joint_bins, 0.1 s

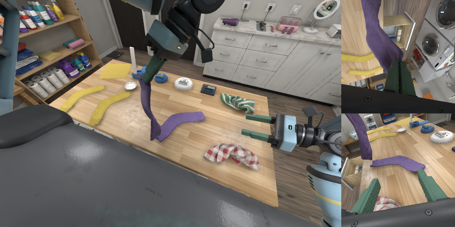R joints 37 28 -7 110 -88 79 -48, 464 -143 1017, 17 92 -34, 98 -18 -2, 68. L joints 150 20 -120 97 136 -113 140, 371 189 1190, -40 48 -78, -87 8 49, 2. Torso joints 472. Base. Head 22 52. Camera 139 28 1385, 57 23 -79, 37 -93 0

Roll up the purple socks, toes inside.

128 128 128 128 128 128 128 158 130 129 126 129 129 130 136 0 128 128 128 128 128 128
